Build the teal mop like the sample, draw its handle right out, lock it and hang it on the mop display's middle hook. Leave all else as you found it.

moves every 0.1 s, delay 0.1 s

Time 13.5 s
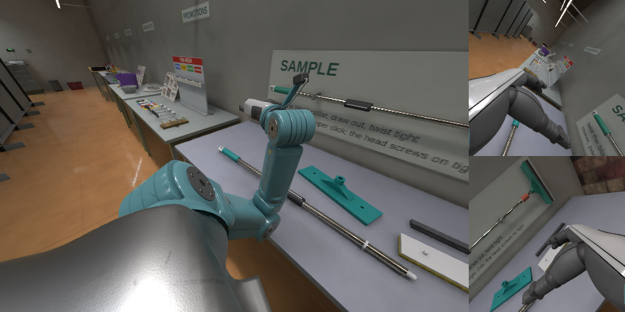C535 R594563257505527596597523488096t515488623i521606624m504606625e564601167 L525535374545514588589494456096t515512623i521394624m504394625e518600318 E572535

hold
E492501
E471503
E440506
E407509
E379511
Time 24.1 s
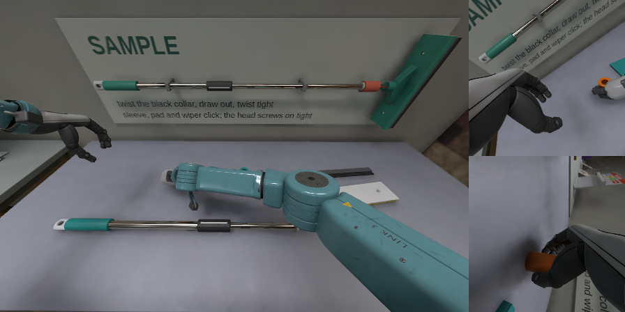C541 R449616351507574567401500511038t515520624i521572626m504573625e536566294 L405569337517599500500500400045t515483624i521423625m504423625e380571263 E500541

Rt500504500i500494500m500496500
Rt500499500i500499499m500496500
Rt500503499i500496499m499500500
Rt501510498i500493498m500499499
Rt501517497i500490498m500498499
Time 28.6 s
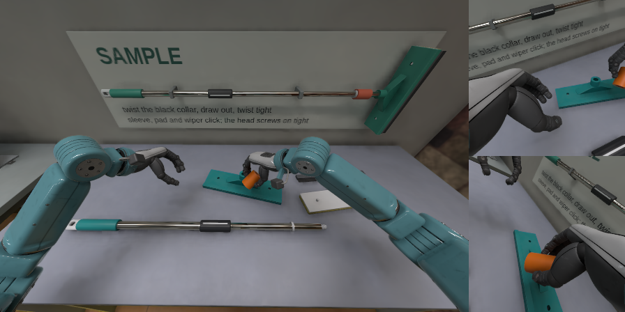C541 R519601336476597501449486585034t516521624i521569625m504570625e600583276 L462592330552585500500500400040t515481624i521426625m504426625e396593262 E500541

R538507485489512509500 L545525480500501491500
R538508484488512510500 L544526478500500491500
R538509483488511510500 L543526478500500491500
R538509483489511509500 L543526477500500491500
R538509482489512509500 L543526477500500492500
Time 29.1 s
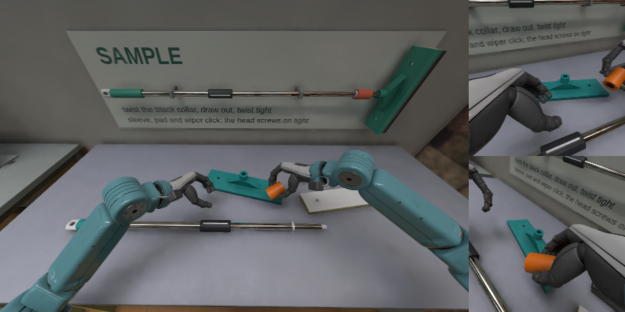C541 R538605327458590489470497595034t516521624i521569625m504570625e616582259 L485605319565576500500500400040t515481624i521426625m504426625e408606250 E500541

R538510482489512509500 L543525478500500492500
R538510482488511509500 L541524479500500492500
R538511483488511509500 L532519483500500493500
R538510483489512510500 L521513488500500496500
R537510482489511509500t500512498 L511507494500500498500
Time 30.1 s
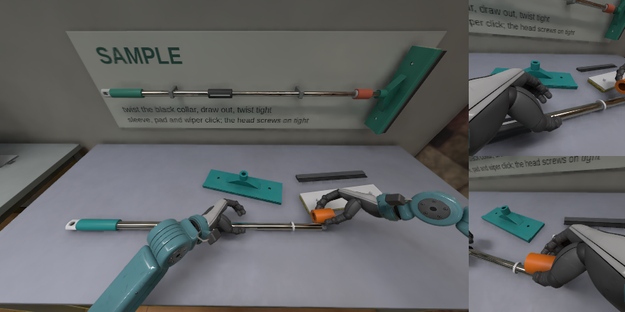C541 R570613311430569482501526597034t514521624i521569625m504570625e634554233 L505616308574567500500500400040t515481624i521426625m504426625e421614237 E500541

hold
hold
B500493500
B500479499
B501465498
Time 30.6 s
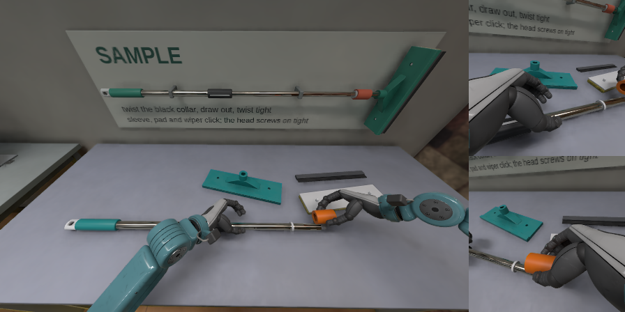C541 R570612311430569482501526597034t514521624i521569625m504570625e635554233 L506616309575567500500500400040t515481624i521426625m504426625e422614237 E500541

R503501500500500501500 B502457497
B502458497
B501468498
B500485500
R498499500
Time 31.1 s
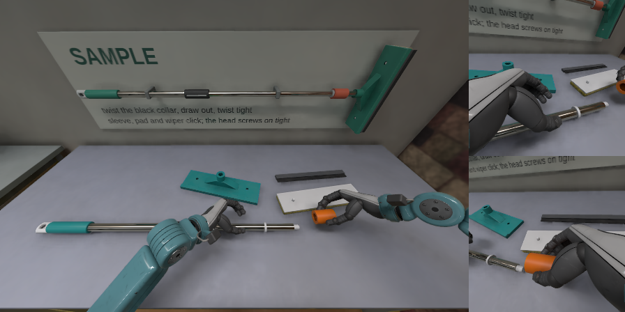C541 R569613311429568482501526597034t514521624i521569625m504570625e633554233 L505616309574567500500500400040t515481624i521426625m504426625e420614237 E500541

hold
hold
Rt502512498
hold
hold
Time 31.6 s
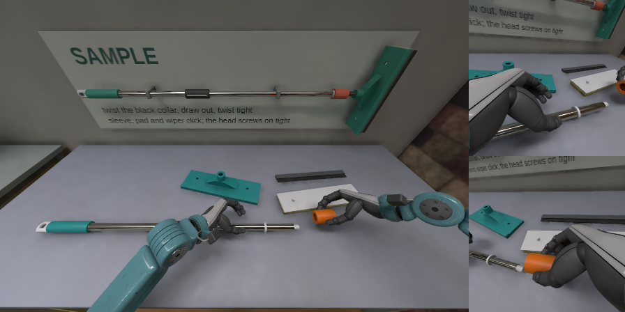C541 R570612311430569482501526597034t515521624i521569625m504570625e634554233 L505616309574567500500500400040t515481624i521426625m504426625e421614237 E500541

hold
hold
L503503500t500498500i500502500m500501500
L508507500t501493499i500505499m500503499
L514513500t500497500i500502500m500501500
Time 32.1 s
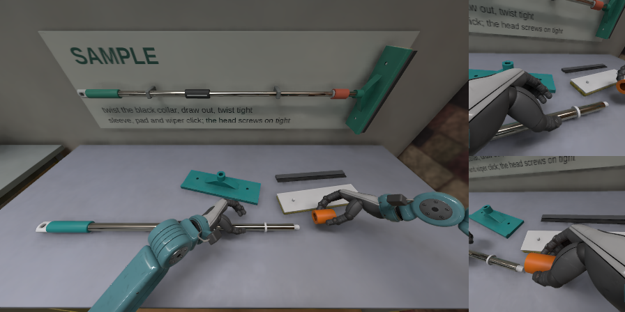C541 R570612311430569482501526597034t515521624i521569625m504570625e634554233 L507617309574567500500500400036t515479624i521428625m504427625e422614237 E500541

L519517499i500502500m500502500
L520518499t500498500i500502500m500501500
L518516500t501482495i500512497m500506498
L516514500t500498500i500501500m500501500e506501504
L513512500t501487497i500509498m500505499e500499508
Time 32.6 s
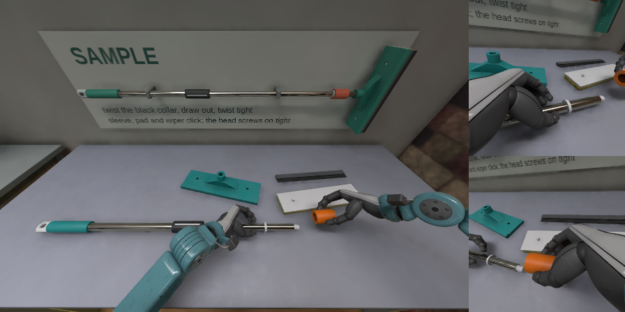C541 R570612311430569482501526597034t515521624i521569625m504570625e634554233 L516626308574567500500500400019t516467622i521436624m504431624e429616236 E500541

L508509500t499508502i500495501m500499501e499499506
L505505500i500495501
Lt499510502i500494501m500498501
L501502500t500505501
Lt500501500i500499500
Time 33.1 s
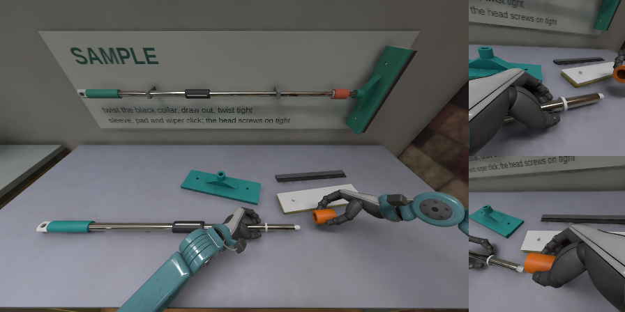C541 R570612311430569482501526597034t515521624i521569625m504570625e634554233 L519628309574567500500500400030t515476624i521430625m505432624e429615237 E500541

hold
Li500501500m499497502
Lt500496500i500504500m500503501
hold
Lt500496500i500504500m500504500
Lt500496500i500504500m499504500
Li500504500m499504500
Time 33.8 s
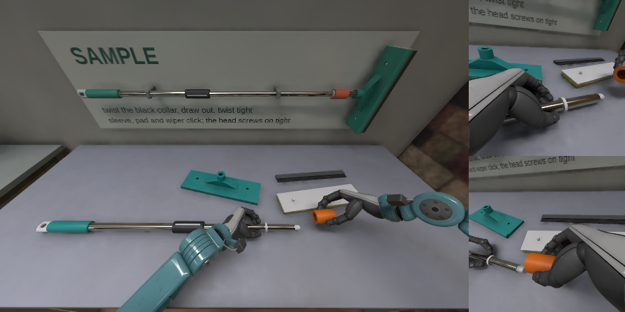C541 R570612311430569482501526597034t515521624i521569625m504570625e634554233 L519628309575567500500500400021t515471624i521435625m505435625e429615237 E500541

Lt500497500i500504500m500504500
Lt500501500i500499500m500505500
Li500499500
Lm500505500
Rt503512498 Lt500496499i500503499m500501499
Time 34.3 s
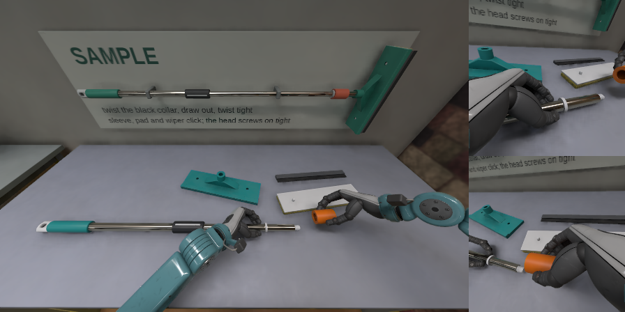C541 R570612311430569482501526597034t515521624i521569625m504570625e634554233 L519628309575567500500500400019t515471624i521436625m504439625e429615238 E500541

Lt501488497i500507498m500502498
Lt502482495i499511497m500504498
L500502499t502483495i499511497m500506498
hold
hold
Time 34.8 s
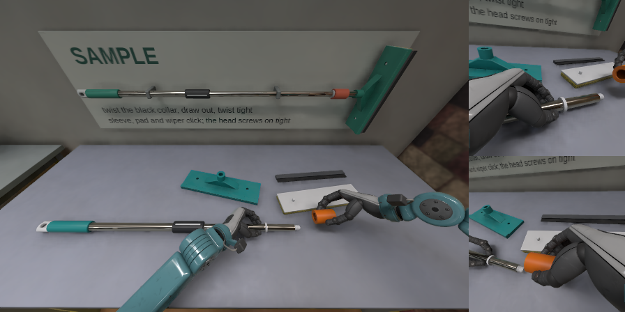C541 R570612311430569482501526597034t516521624i521569625m504570625e634554233 L519628309575567500500500400014t515468624i521438625m505440625e429615237 E500541

R500503500 L500500499
R500507500 L500497500
R499509500 L500491502500500499500
R499508499 L500485503500500497500t501490497i500507498m500503499e495498509
R500505499t500512498m501497499 L500482504500500497500e491496514
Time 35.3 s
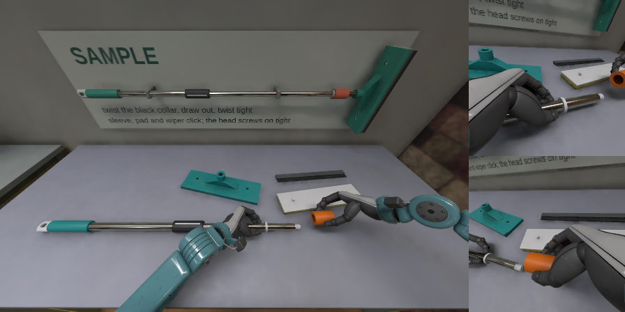C541 R570615311430569482501526597034t516521624i521569625m504570625e634556233 L519626309575566500500500400014t515468624i521438625m504440625e429615238 E500541

L499483504500499497500e493497512
L499487503t501487496i499509497m500504498
R500500500 L500492501500500498500t501485496i499510497m500505498
Lt501484495i499511496
Lt502484495
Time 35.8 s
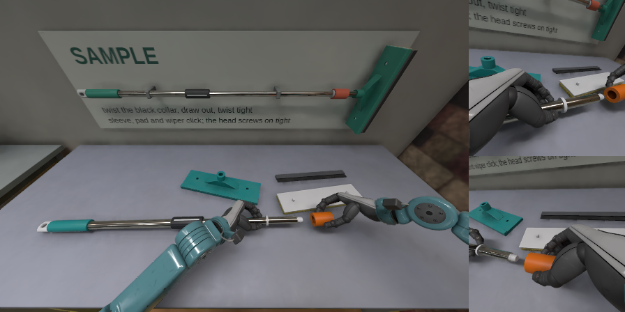C541 R570616311430569482501526597034t515521624i521569625m505570625e634557233 L519619310578563500501500400014t515468624i521438625m504440625e427614243 E500541

hold
hold
R497500500500500501500
R494500500500501502500
R490501500500502502500
R487501500501502502500
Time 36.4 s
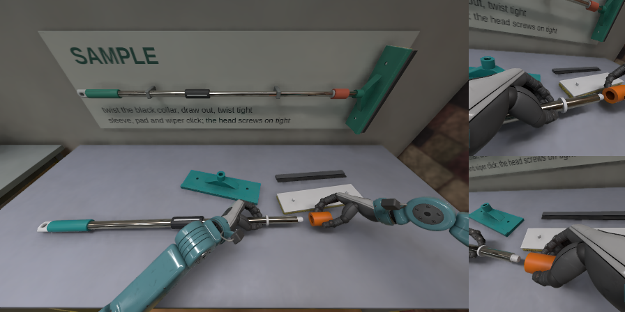C541 R568616311428568482501526596034t515521624i521569625m505570625e633558233 L519619310578563500501500400014t515468624i521438625m504440625e427614242 E500541

R485501500501501502500
R486501499500501501500
R487501499
R487500500
R487501500
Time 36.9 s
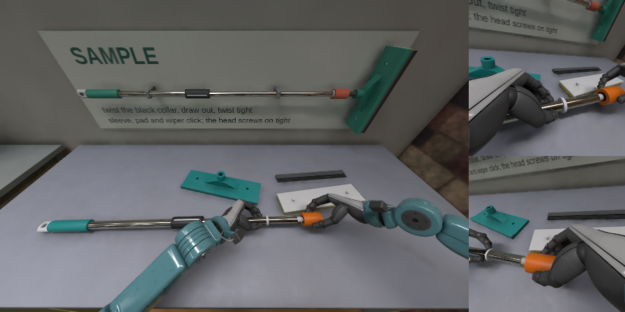C541 R560617311427566484503526597034t515521624i521569625m505570625e632564234 L519619310578563500501500400014t515468624i521438625m504440625e427614243 E500541

R487501500
R486500500
R485500500
R484501500
R482501500
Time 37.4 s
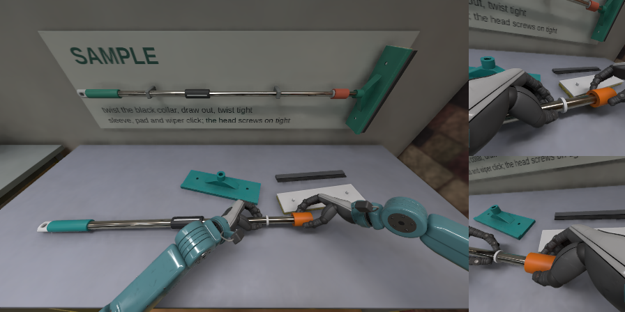C541 R552617311427566484502526597034t515521624i521569625m505570625e629570235 L519619310578563500501500400014t515468624i521438625m504440625e427614243 E500541

R481501500
R481501499
R480500500
R479501500
R480501500
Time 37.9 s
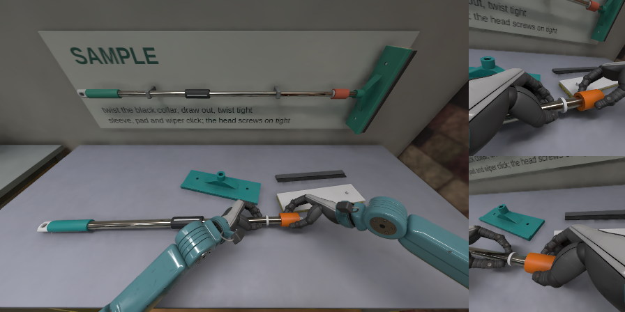C541 R542617311427566484502526597034t515521624i521569625m505570625e624580239 L519619310578563500501500400014t515468624i521438625m504440625e427614243 E500541

R482500499
R486500499 L500499500
R491500500t502512498
R496501500
hold
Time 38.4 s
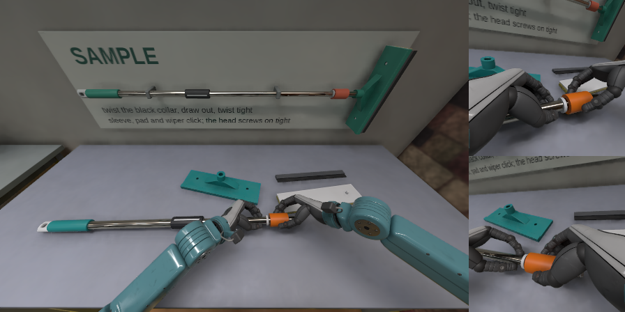C541 R536618311427566484502526597034t515521624i521569625m505570625e620585241 L519619310578563500501500400014t515468624i521438625m504440625e427614243 E500541

R500500500
hold
hold
R499500500t503523494i499486496m500494498 Lt503470487i500520492m500509496
R497500500t504536487i499477492m500489496 L502500500t507454473i499531483m501516492
R495500500t505543482i499472490m500486495 L504499500t508449466i498535479m501518490
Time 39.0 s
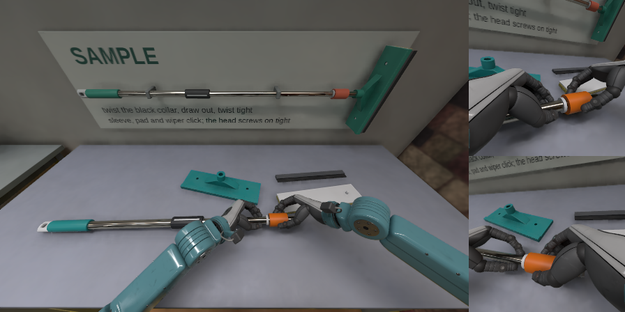C541 R536618311427566484502526597034t516521624i521569625m505570625e620585241 L519619310578563500501500400014t515468624i521439625m504440625e427614243 E500541

R493501500 L506499500t509449465i497537478m501519490
R491501499t507547477i498467486m500483493 L508498499i497536479e505500505
R488500498t509551472i497465484m500481492 L511498499i498536479e504499508
R486500498t511555467i498462481m501479491 L513497499m503518491e504498509
R484501497t510554468i499461481m501480492 L514497498e505498509
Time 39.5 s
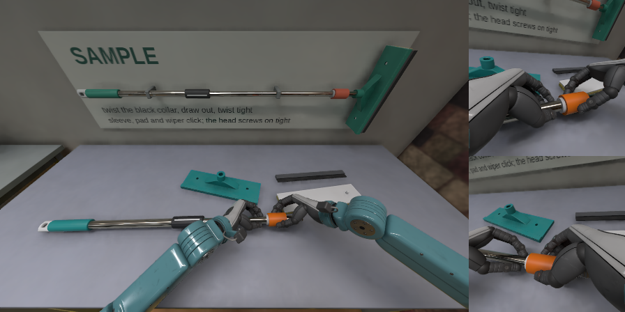C541 R534618312427567485504526597031t512524624i520568625m503570624e618587242 L520619311577563501502500400011t510467623i521439624m501442624e428614244 E500541

R485501496 L513497497e506500507
R486501496 L513496497e507501505
L513496497e508500504
hold
Lt517449465i498534480
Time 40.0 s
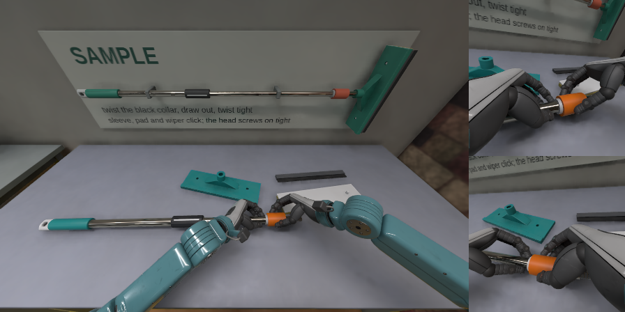C541 R533617312428568486505525597030t507523623i521566625m502570624e617588243 L521620311577564502503500400009t506466623i521440624m500443624e428614245 E500541

hold
hold
R489501496t514550474i498467485m503482494 L510496497t516453471i498531484m505514492
R491501497500498502500t513545480i498471488m503485495 L509496498500502499500t514458477i498527487m505512493
R494501498500499501500t512539485i498476491m502487497 L506497499t513464482i498523490m504510494
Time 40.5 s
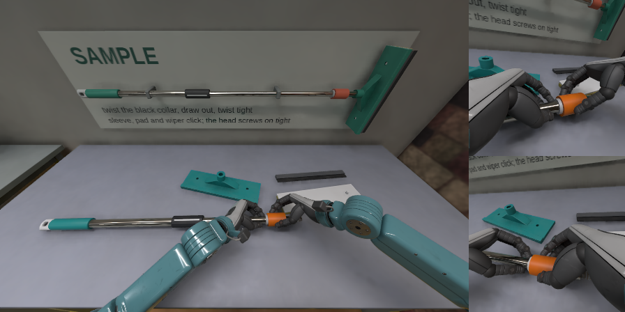C541 R532618312428568486505525597030t507523623i522566625m502570624e617588243 L521620311577564502503500400010t506466623i521440624m501443625e428614245 E500541

R497501499t511532489i497480493m501489497 L504498499500501500500t511470487i498518493m501509495
R498501499500499501500t510527492i497484495m501491498 L502499499t510475491i497514495m500507496
R498501499500499500500t509525494i500485496m501492498 L501499500t508477492i496513496m500506497
R498500500t507523494i500486496m501493498 Lt508479493i498513496
R498500500500500500500t506522495i499486496 Lt508480494i499513496m501506497
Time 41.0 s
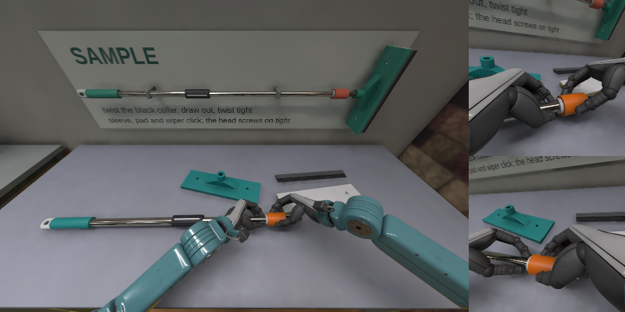C541 R533618312428568486505525597032t510522624i522567625m504571625e617588243 L520620312577564502503500400012t508467623i521439625m503441625e428614245 E500541

Rt505521495 Lt508481494
Rt505520495i499487496m500493498 Li500512496
Rt504520495 L502499499t507482494m501505497
Rt504515497i499491497m500495498
Rt503511498i499493498m501496499
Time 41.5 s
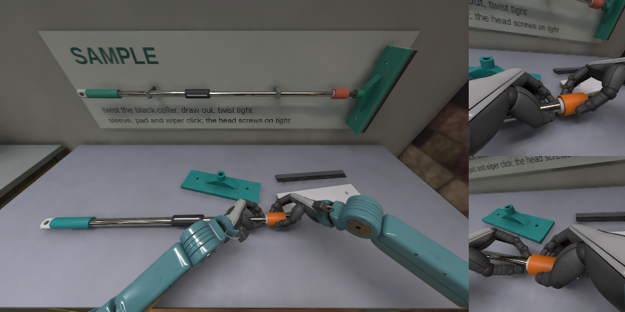C541 R533618312428568486505525597032t509522624i522567625m504571625e617588242 L520620312577564502503500400012t509468623i522439625m504441625e428614245 E500541

R500500499t503509499i499495499m501497499 Lt506483495m500505498
R501500499t503507499i499496499m501498499 Li498511496
R504500500t503506499 Lt505483495
R506499500t503505500i500497500m500498500
R507499500t503505500m500499500
R506500500 L499500500500500501500
